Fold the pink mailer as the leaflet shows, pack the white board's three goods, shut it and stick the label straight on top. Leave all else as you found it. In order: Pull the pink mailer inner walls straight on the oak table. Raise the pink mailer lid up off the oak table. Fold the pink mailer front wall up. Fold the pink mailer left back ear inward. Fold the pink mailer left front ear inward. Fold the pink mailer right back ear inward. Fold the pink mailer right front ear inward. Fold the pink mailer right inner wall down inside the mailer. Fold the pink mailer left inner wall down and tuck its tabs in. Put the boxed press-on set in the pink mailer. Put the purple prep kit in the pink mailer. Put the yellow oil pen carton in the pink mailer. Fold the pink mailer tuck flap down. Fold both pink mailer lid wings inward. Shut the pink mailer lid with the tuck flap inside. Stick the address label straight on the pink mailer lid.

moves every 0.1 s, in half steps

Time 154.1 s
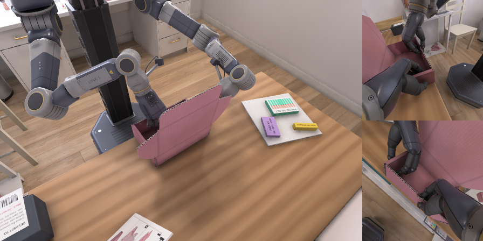C551 R481653378489598515572518433000t515538624i521551625m504550623r487546621l472550609e397627370 L513655392470590532581506559016t515461623i521432624m504429623r487428621l473428609e529618460

L497504500490500513500
L497500500489500515500
L497496500489500515500t503471485r500504499
L496494501489500515500
Lt502472486i499516495
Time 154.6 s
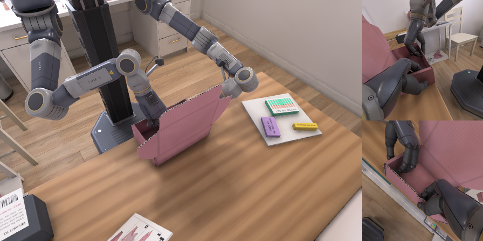C551 R481653377489598515572519433000t515538624i521551625m504550623r487546621l472550609e397627370 L514655392458588524579522558014t516459622i521431625m504429623r487429621l473428609e528622462

Lt503473486
Lr501503499
hold
Lt503472486i500518495m500504499l500502500
L493496495500500497500
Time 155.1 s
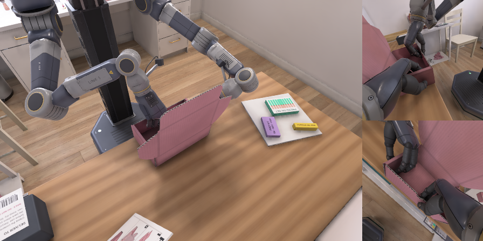C551 R481653377489598515571519433000t515538624i521551625m504550623r487546621l472550609e397627370 L513655392458587524579523557013t515459622i521431625m504430623r488430621l473429609e528622462

L490500495508500488500
L490506495514500480500t502472486
L489510493518500477500
L491512495511502483500i499516495m500502500
L494510500500502497500
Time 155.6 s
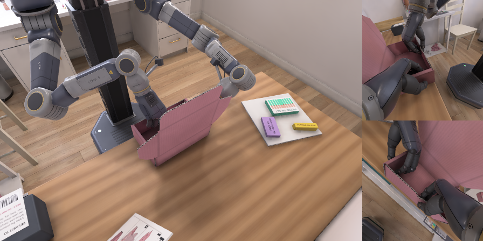C551 R481653377489598515571518433000t515538624i521551625m504550623r487546621l472550609e397627370 L513655392471590533581505559012t515460623i522434624m504431623r488431620l473430609e528618460

L497506500493500511500
L498504501490500516500
L498500501487500516500
L497496500487500516500e501508507
L494494500490500513500
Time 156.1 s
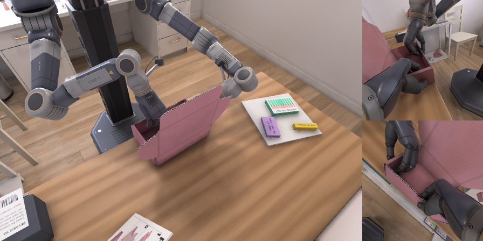C551 R481653377489598515571519433000t515538624i521551625m504550623r487546621l472550609e397627370 L514655392459588525579520558011t516458623i522433625m504431623r488431620l473430609e528621462

Lr500502500
hold
Rm500499501 L495494497
hold
L493494498497500503500t502473486r500502500l500501500
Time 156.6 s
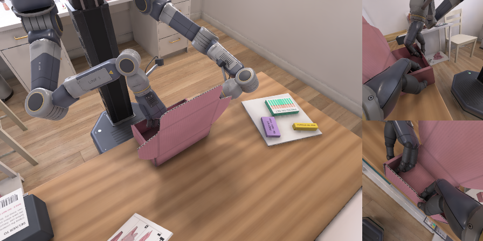C551 R481653377489598515571519433000t515538624i521551625m504550624r487546621l472550609e397627370 L514655392458587524579523557010t515458623i521433625m504432623r488433621l473430609e529622462

hold
Rt500532484m500498499
hold
L493498495505500493500
L491502495511500483500
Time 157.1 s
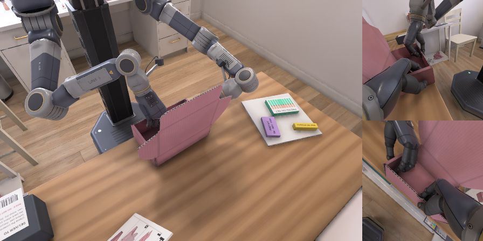C551 R481653377489598515571519433000t515538624i521551625m504550624r487546621l472550609e397627370 L514655392460588525580520557010t515458623i521434625m504432623r488434621l473431609e529621462

L489508493516498479500
L489512493516498479500m500501499l500499500
L492510496507500489500t502474487r500503499
L495508497495500504500i499513496
L496504498490500513500
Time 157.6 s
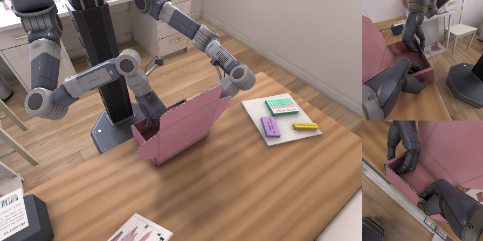C551 R481653377489598515571518433000t515538624i521551625m504550624r487546621l472550609e397627370 L513655392469590532581507559010t516458623i522435624m504432622r488433621l473430609e529619460

L497500500487500516500l500501500
Rm501497498r500499500 L497496500487500516500
L496494498487500516500r500502499
L495492497492500512500t502473486i499512496m500502500r500502500l501502500
Rm500499499r500501500 L495492497495500507500
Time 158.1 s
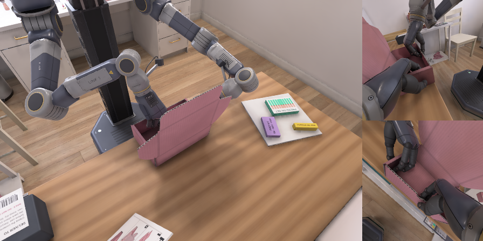C551 R481653377489598515571519433000t515538624i521551625m505550624r487546621l472550609e397627370 L514655392458588524579522557007t515457623i521437624m504433622r488436620l473430609e528622462

hold
L493494495r500501500l500502500
Rm500498499r501496498 Lt503474487m500500501
L492500494503498500500t501480491i500508498m500498501r500500501
L491506495507498496500t501484493i500506498m500497501r500499501
L489512493510498494500t500486495i500504499m500497501r500498501
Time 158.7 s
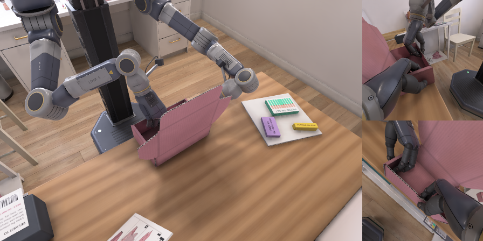C551 R481653377489598515571518433000t515538624i521551625m505550624r488546621l472550609e397627370 L514655392460588527580519557007t515457623i521437624m504433623r488437621l473432609e528621461

L488518492512498495500t500488495i500503499r500497501
L486524493513498494500t499489496m500498501l499500500
L486528493513498494500t501485494
L485534494516500494500t501486494e489494478
L485540494519500495500t500486495
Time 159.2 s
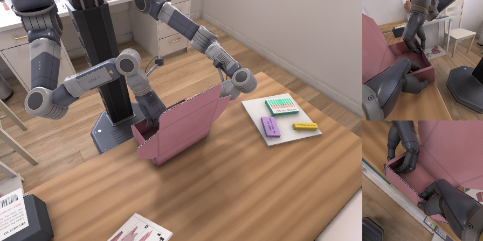C551 R481653377489598515571518432000t515538624i521551625m505550624r487546621l472550609e397627370 L513656392466588532580509559009t518459623i521438624m504430624r488434622l472433609e528618458

L485540494519500497500t499487495
Li500501500
Lr499500500
L490534503i500499500r499501500
L490534503514498507500
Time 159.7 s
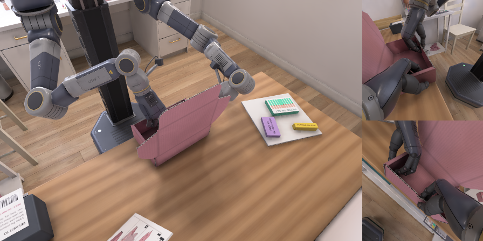C551 R481653377489598515571518432000t515538624i521551625m505550624r487546621l472550609e397627370 L513657391470589535581504558013t518463625i521440623m504430624r488435621l472433609e527617457

Lm500499500r499500500l501499500
Lt498488495i500498500r499499500
L491534502t497500498i500495501m500500501r499497501l500497500
Lt497510500i500492502m500501501r499495501l500496500
L493532504t497511500
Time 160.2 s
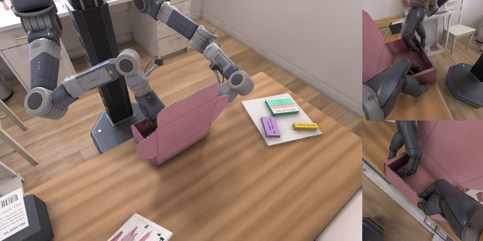C551 R481653377489598515572518433000t515538624i521551625m505550624r487546621l472550609e397627370 L512658390470589535581504558024t516470624i521433625m504430625r489438618l472429609e527618456

Lt497509500r499492503
Lt499505500r498488504
Lt500501500r498486505
Lr498485505
Lt500499500r497483505
Lr497482506
Lr497480506
Lr497479506
Lr496477506
L497528505r496476506
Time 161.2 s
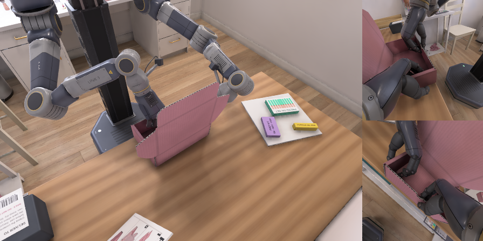C551 R481653377489598515572518433000t515538624i521551625m505550624r487546621l472550609e397627370 L512658390470589536581504558030t515476624i521431625m504430625r488438619l472429609e527617456

Rt501532484 L497508505507498502500r496474506
L495480507499496498500r496474505
L494450508486498493500r496477503
L494424508476498487500r500502500e529488546
L495414510468498480500r503515498e531482552
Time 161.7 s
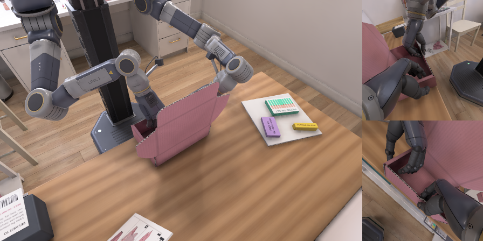C551 R481653377489598515572519433000t515538624i521551625m505550624r488545620l472550609e397627370 L511648391476594525581504559030t515476624i521431625m504430625r484413624l472428609e531617464

L495416510464498478500r503517498e526486549
L496444508474498488500r502510498
L498478504r501504499
L500498500500500500500
hold
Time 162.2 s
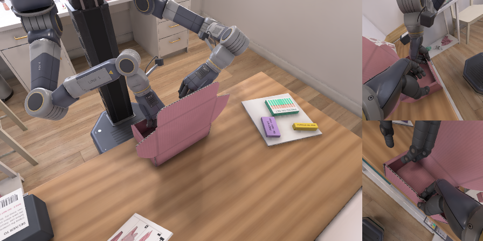C551 R481653377489598515572519433000t515538624i521551625m505550624r488545620l472550609e397627370 L511636391486599507580507559030t515476624i521431625m504430625r488430622l472428609e535615471

L498502501
hold
R504508499499498498500
R513506484496498495500
R520502468493500495500
R522500461492500496500
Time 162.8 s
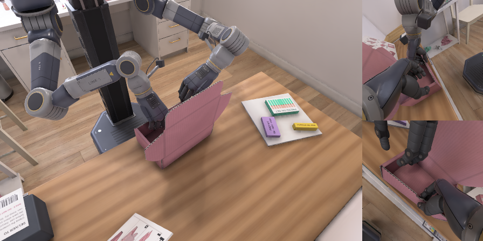C551 R484653374491599512572515433000t515538624i521550625m505550624r487547621l472550609e397626370 L511636391486599507580507559030t515476624i521431625m504430625r488430622l472428609e535615471

R521498459491500495500
R521496459491500492500e500488494
R516494466492502494500
R507494484
R500496497499500498500
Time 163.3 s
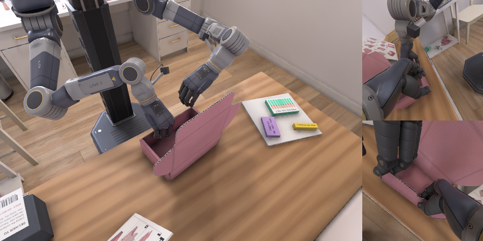C551 R489652364495600506572508431000t515538624i521550625m505551624r487548621l472550609e398624369 L511636391486599507580507559030t515476624i521431625m504430625r488430622l472428609e535615471

R498498501t502532484r502494497
hold
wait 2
R500500503
hold
hold
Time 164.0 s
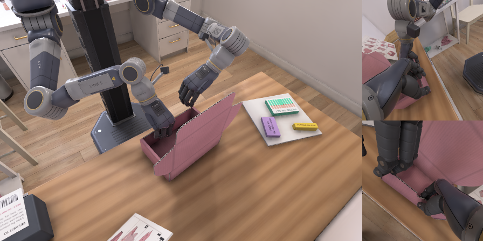C551 R489652364495600506573507432000t515538624i521550625m505551624r488548621l472550609e398624369 L511636391486599507580507559030t515476624i521431625m504430625r488430622l472428609e535615471

hold
B501502498
B506512490
B514526479
B520537469
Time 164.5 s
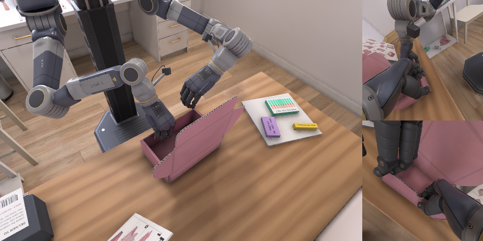C551 R491652362496600506569507428000t515538624i521550625m505551624r488548621l472550609e400624370 L514636388487599508583506555030t515476624i521431625m504430625r488430622l472428609e541615468

B522542466
B521539468
B516529476
B508515487
hold
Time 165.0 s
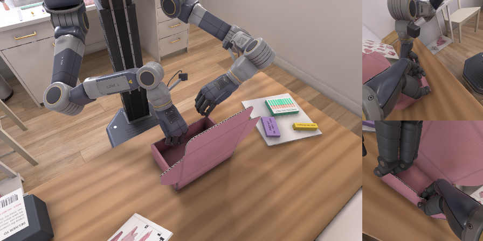C551 R500652357496600506563507423000t515538624i521550625m505551624r488548621l472550609e409624374 L525636381487599509588507548030t515476624i521431625m504430625r488430622l472428609e559615457

hold
hold
hold
hold
hold
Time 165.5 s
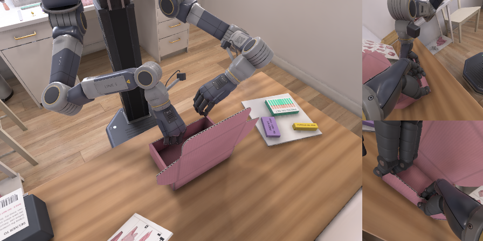C551 R499652357496600506563507423000t515538624i521550625m505551624r488548621l472550609e409624374 L524636381487599509587507548030t515476624i521431625m504430625r488430622l472428609e558615457

hold
hold
hold
R500498500500510500500
R500498500500520500500
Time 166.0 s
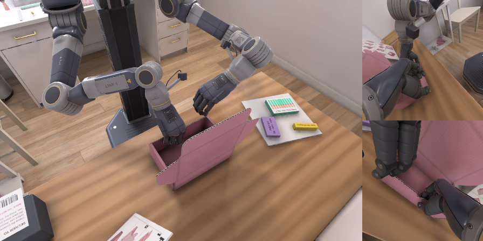C551 R499652357497600507559507419000t515538624i521550625m505551624r488548621l472550609e409624374 L524636381487599509588507548030t515476624i521431625m504430625r488430622l472428609e558615457

R500498500500516500500t502531485i497477487m500496498r501493496
hold
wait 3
Rt501524490i498482491m500498499r501495497
Rt500508497i499494497m500499499r501498499
Rt500499500i500501500m500501500r500501500l500501500
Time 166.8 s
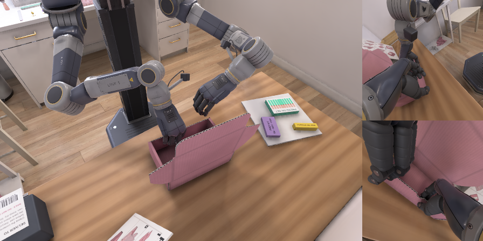C551 R499652357497600507555507417000t515538624i521551625m505551624r487548621l472550609e411624374 L524636381487599509588507548030t515476624i521431625m504430625r488430622l472428609e558615457

Rt500498500i501502500m500502500r500502500l500503500
Rt500497500i501503500m500503500r500504500l500504500
Rt500497500i500504500m500505500r500504500l500505500
Rt500489500i500514500m500513501r500516501l499513500
Rt500492500m500513501r500513500l500516500
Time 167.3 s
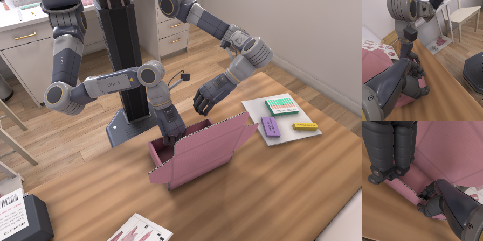C551 R499652357497600507555507417012t515531624i521558625m505558624r487556622l472558609e411624374 L524636381487599509588507548030t515476624i521431625m504430625r488430622l472428609e558615457

Rl502509500
Rr500506500l501506500
Rr500504500
hold
hold
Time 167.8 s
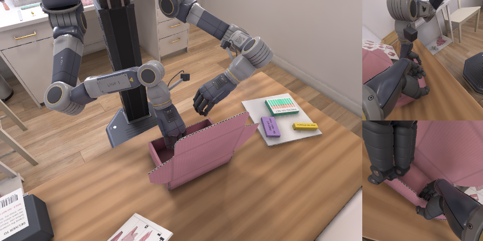C551 R499652357497600507555507417026t515526624i522567625m505567625r487568621l472570609e411624374 L524636381487599509588507548030t515476624i521431625m504430625r488430622l472428609e558615457

hold
R499494501499498499500
R499460501497492497500
R493426499494482497500
R470428486491468495500
R444444473488454492500e423490492
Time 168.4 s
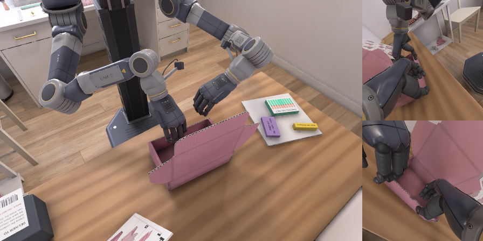C551 R496640355499600502566502425026t515526624i522567625m505567625r487568621l472570609e407620372 L524636381487599509588507548030t515476624i521431625m504430625r488430622l472428609e558615457

R425460461488446492500
R417470457487442494500
R417476454485442492500
R419474456487442491500
R417476457487442491500
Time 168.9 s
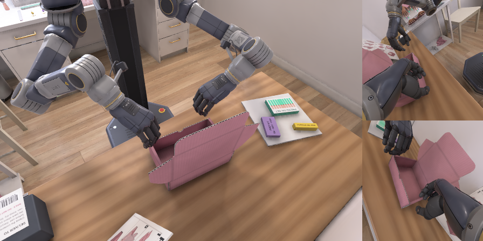C551 R475631343508599491595489471026t515526624i522567625m505567625r487568621l472570609e383623376 L524636381487599509588507548030t515476624i521431625m504430625r488430622l472428609e558615457

R416476456485442492500
R417476454487442494500
R424476458487446494500e483476495
R454484477490466496500
R486494495496488499500
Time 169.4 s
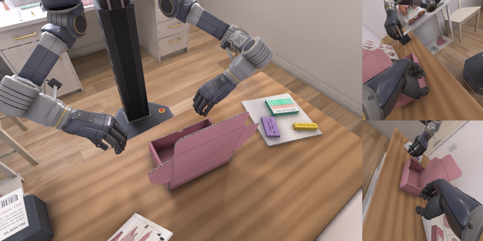C551 R455625332521597486597482519026t515526624i522567625m505567625r487568621l472570609e376621377 L524636381488599509588507548030t515476624i521431625m504430625r488430622l472428609e558615457

hold
hold
hold
hold
Lt500501500i500498501
Lt500508501i501489502m500494501r500506498l501501500
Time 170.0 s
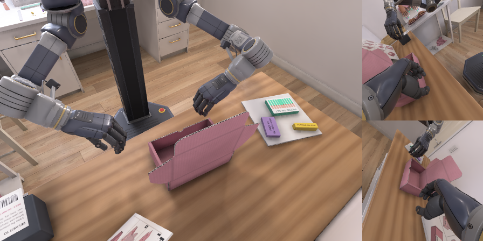C551 R456625332521597486596482519026t515526624i522567625m505567625r487568621l472570609e376621377 L524636381487599509588507548030t515476624i521430626m504430625r488430622l472428609e558615457

Lt500521502i501478502m501482502r501519486l503514496
Lt500529500i502470499m502471501r502529466l506527482
Lt500527497m502471499r502521456l506530460
Li501486497r501509465l503517459
Ll500503473
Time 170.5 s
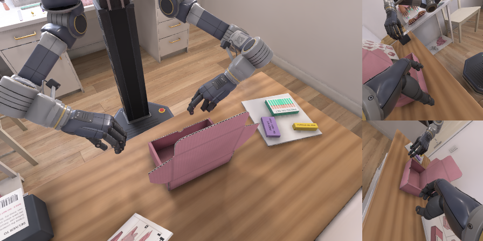C551 R456625332521597486596482519026t515526624i522567625m505567625r487568621l472570609e376621377 L524636381487599509588507548096t515509624i523397625m506396626r490460575l479462571e558615457

Ll500499490
Lr500500498l500499497
Lr500500498l501500498
Lr500500498
Lr500500498
Lr500500498
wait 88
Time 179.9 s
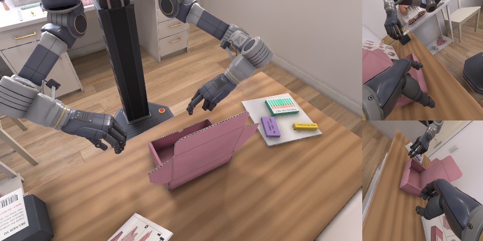C551 R456625332521597486596482519026t515526624i522567625m505567625r487568621l472570609e376621377 L524636381487599509588507548096t515512623i523396625m506394626r490460566l479461559e558615457

L542496514500484497500t500498501i500501501m500502500
L583492524500470497500
L599490531498464496500e524498554
R500498503 L598492529500464494500e522492553
L596492528500466494500e518490546
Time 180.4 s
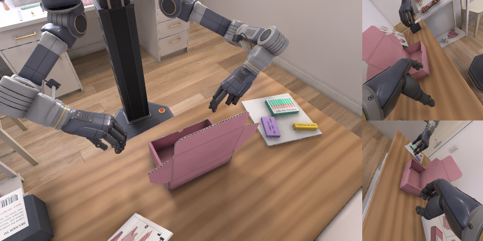C551 R456625332521597486596482519026t515526624i522567625m505567625r487568621l472570609e376621377 L544634386489599506573504569096t515510624i523397625m506396626r490460566l479461559e563615469

L595494527500466494500e515490543
L595492527500464494500
L596492528500464494500
L596494528500464494500
L595498527500462494500e508486529
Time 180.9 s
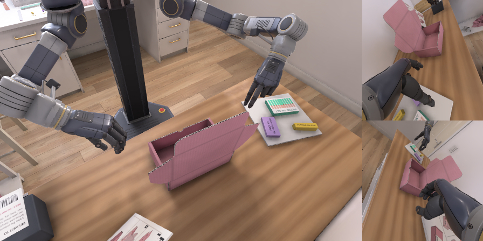C551 R456625332521597486596482519026t515526624i522567625m505567625r487568621l472570609e376621377 L571633393492600502545501589096t515510624i523397625m506396626r490460566l479461559e566613480

L593504525500460494500e507488531
L593512528501458493500e504496528
L592520530501454493500e501502528
L591524528498454493500e500504527
L591526528498454493500
